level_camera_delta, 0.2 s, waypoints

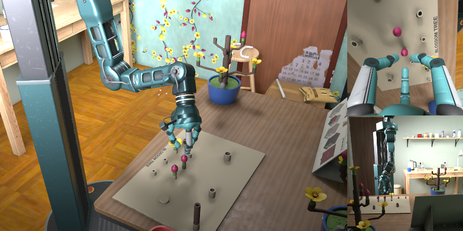R 39 723 915, 0 100 0, -19 -1 98, 32, tips 0 -25 153, 21 12 152, -21 12 153. Base. Camera 824, 0 55 83, 100 0 0

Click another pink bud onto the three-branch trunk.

R498510495500502500501t500500500i500500500m500500500 B500500500
